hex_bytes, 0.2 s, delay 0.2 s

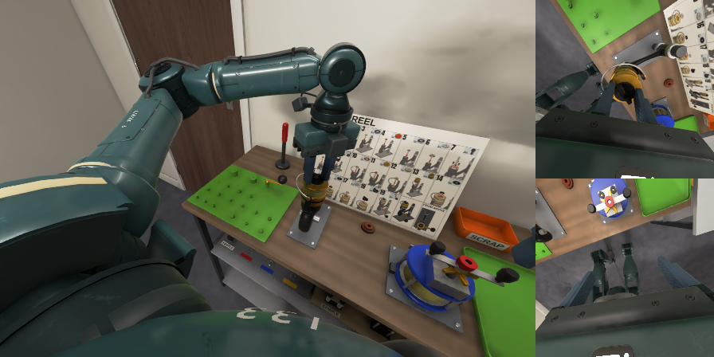R 296 166 52, 0 100 0, 80 0 -60, 110. L 109 260 318, 0 100 0, 96 0 30, 34. Base. Head 37 40. Camera 483, 0 64 77, 100 0 0

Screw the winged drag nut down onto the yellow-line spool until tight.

8008008008008008000008008008007FE804D20FC9800800800800800
